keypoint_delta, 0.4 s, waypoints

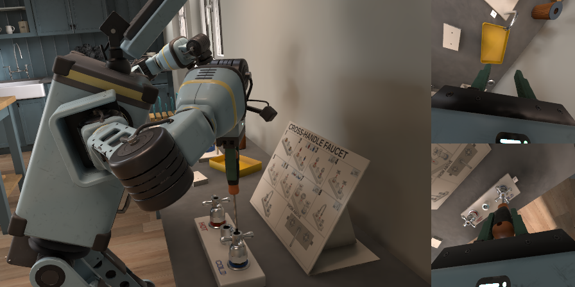R 17 304 786, -2 100 -1, -20 -1 -98, 33. L -12 254 1501, 27 95 14, 77 -30 57, 50. Base. Camera 570, -2 29 96, 100 7 0

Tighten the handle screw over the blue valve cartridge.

R501500499476499464523501538 L500500500
